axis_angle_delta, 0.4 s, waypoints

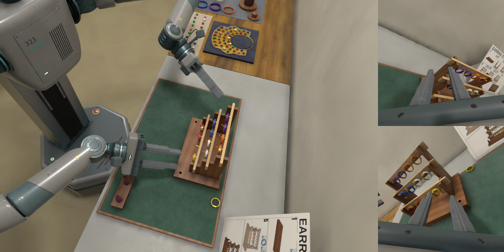R 683 -106 91, 83 47 -30, 9 -65 -75, 42. L 716 149 186, 88 -22 -42, 15 -71 68, 35. Base. Camera 826 -407 828, -19 50 -84, 89 45 7

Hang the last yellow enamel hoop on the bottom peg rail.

right position: 3.8 -3.5 0.7; rotation: 0.71 0.60 -0.36 32.1
left position: 0.0 0.0 0.0; rotation: -0.51 0.78 0.36 0.3
base: 0.0 -0.1 0.0
